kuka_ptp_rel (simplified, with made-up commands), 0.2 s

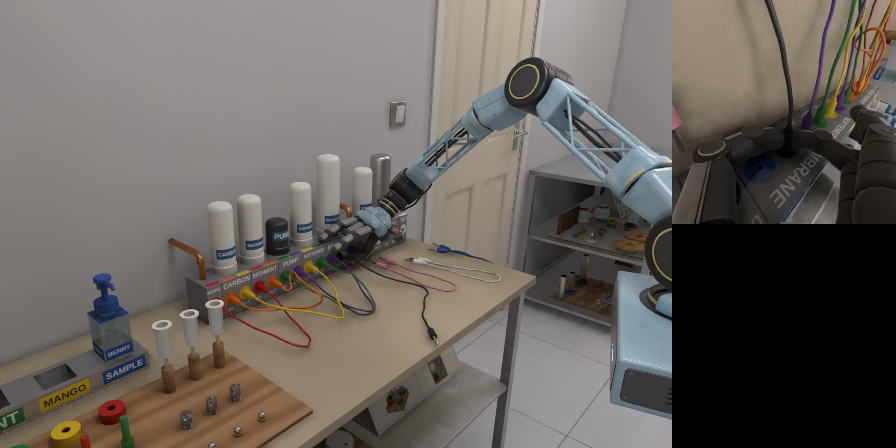R joints 44 58 21 82 41 49 -133, 843 -231 843, 41 62 -67, 16 68 72, 7, tips 0 -11 157, 30 95 176, 0 19 158, -30 95 176. Torso joints 456. Base. Camera 244 987 1415, 43 -84 -33, -89 -46 0

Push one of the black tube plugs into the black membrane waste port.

PTP_REL {A1 0.12, A2 -0.11, A3 0.05, A4 0.27, A5 0.02, A6 -0.08, A7 -0.12}
GRIP(0.3)
SET_thumb({thumb_x 0.0, thumb_y -16.0, thumb_z 12.0})
SET_middle({middle_x 0.0, middle_y 24.5, middle_z 18.0})
SET_base({forward 0.4, left 0.0, turn_left 0.00})
